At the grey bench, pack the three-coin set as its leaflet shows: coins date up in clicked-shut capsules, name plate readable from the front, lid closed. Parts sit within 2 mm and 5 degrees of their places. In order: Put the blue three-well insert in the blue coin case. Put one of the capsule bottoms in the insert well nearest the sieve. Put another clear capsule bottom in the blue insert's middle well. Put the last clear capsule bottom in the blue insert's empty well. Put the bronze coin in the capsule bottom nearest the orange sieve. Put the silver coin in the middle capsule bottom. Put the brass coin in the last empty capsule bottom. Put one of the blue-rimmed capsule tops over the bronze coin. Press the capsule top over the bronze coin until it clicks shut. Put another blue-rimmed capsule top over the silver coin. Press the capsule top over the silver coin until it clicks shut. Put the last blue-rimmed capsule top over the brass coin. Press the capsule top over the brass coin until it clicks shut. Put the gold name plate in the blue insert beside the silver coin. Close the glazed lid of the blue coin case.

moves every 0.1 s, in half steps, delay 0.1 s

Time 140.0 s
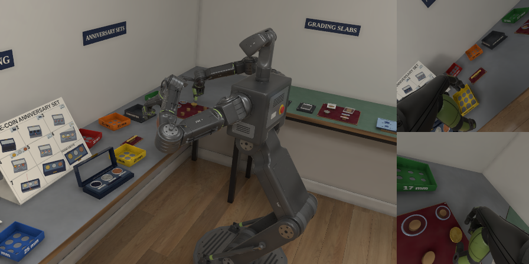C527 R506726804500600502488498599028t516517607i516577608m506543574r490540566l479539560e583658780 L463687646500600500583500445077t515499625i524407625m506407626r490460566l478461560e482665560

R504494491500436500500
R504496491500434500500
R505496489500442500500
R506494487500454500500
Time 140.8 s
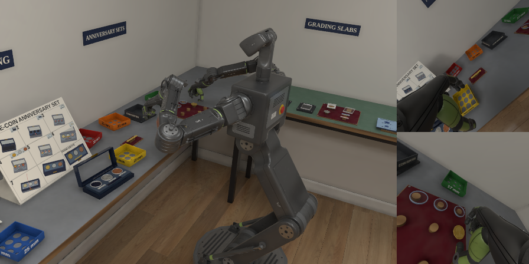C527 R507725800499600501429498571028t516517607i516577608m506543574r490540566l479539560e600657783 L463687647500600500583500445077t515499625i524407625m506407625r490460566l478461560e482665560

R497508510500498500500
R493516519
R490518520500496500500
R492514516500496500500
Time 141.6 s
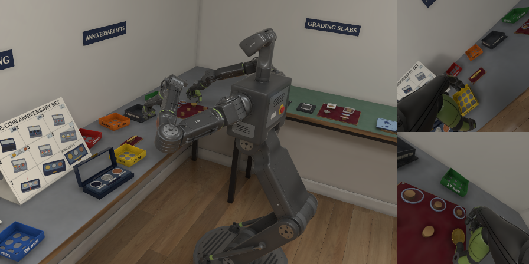C527 R505730805499600501427499569028t516517607i516577608m506543574r490540566l479539560e597659783 L463687647500600500583500445077t515499625i524407625m506407625r490460566l478461560e482665560

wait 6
R501496498
hold
hold
R501498498
R502500496
R506510496500502500500
R511518496500506500500
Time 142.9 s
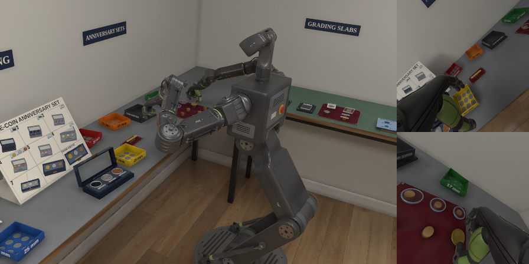C527 R504730805499600501427499569028t516517607i516577608m506543574r490540566l479539560e597659783 L463687647500600500583500445077t515499625i524407625m506407626r490460566l478461560e482665560

R508520497
R503516499
R503510499
R503504499
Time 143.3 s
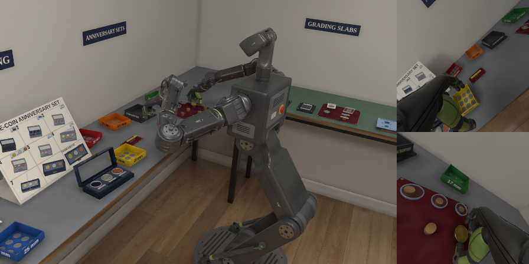C527 R506734805499600501429499571028t516517607i516577608m506543574r490540566l479539560e597661783 L463687647500600500583500445077t515499625i524407625m506407625r490460566l478461560e482665560

hold
hold
Rt500505500i500495500
Rt501510500
Rt501505500i501495500
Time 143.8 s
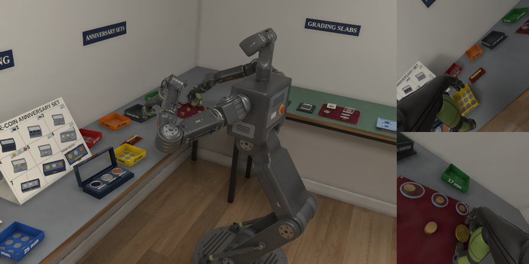C527 R506735805499600501429499571027t516517607i516576608m506543574r490540566l479539560e597661783 L463687647500600500583500445077t515499625i524407625m506407626r490460566l478461560e482665560

Ri501495500
Rt499497499i500498499
Rt499500499i500497499m500500498r500500498l500500498
Rt499503498i500497498m500500497r500500497
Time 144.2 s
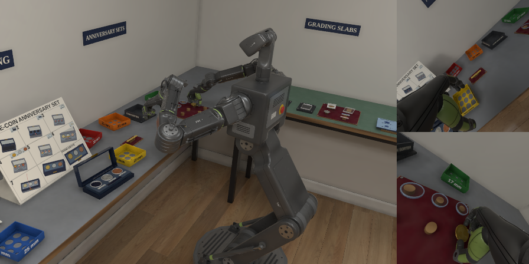C527 R506734805499600501429499571021t517521607i517571608m506543574r490540566l479539560e597661783 L463687647500600500583500445077t515499625i524407625m506407625r490460566l478461560e482665560

Rt500503499m500500497l501500497
Rt501504499i501494499m500500497r500500497
Rm500500497r500500497l501500497
Rm500500497
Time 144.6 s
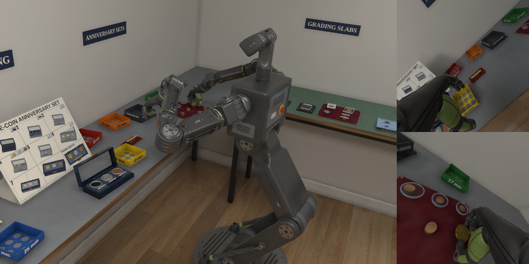C527 R506735805499600501429499571021t516522606i517571607m506543571r491540563l479539557e597661783 L463687647500600500583500445077t515499625i524407625m506407626r490460566l478461560e482665560

Ri501494498m500500497r500500497l500500498
R501492498m500500497r499500497l500500498e496490500
R501480498
R501462498m500500497r500501498l500501498
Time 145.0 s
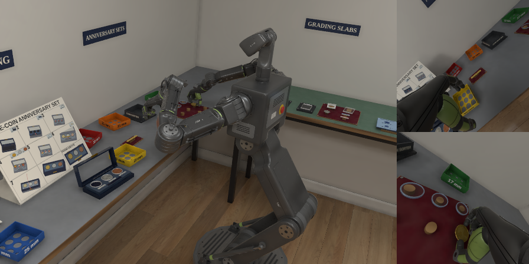C527 R506734805499600501429499571021t517521607i517571608m506543567r491540559l479539554e597660783 L463687647500600500583500445077t515499625i524407625m506407625r490460566l478461560e482664560

R502448496500502500500
R495434487500512500500
R488430474501522498500t499504499m500501498r499501499l500501499
R483440465503528495500
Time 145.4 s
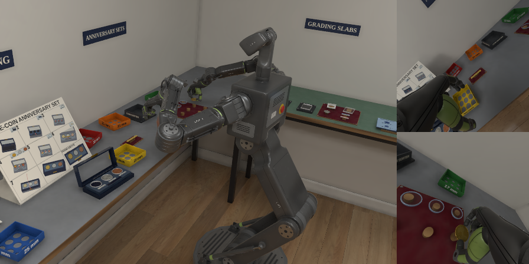C527 R505724804499600501432499573021t517521607i517571608m506544564r491541557l479540552e598656783 L463687647500600500583500445077t515499625i524407625m506407625r490460566l478461560e483664560

R482454464504532495500
R482462464504534495500m500501500r500502499l500501499
R483464465503534495500
R482460463501532494500
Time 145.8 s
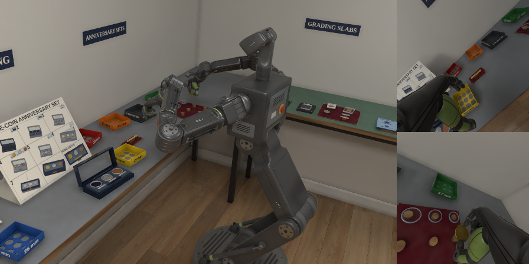C527 R502714797503600504450498587021t516521607i517571608m506545563r490542557l478541551e589652782 L462687646500600500583500445077t515499625i524407625m506407626r490460566l478461560e483664560

R482460460501528494500
R483462465500520496500
R488472474501510498500
R495484487500504500500
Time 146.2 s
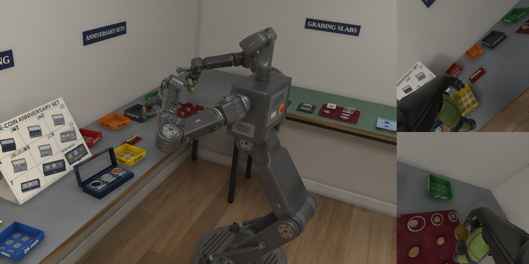C527 R498706789507600503468499595022t516521607i517571608m506545563r490543556l478542551e578648778 L462687646500600500583500445077t515499625i524407625m506407625r490460566l478461560e483664560

hold
hold
hold
hold
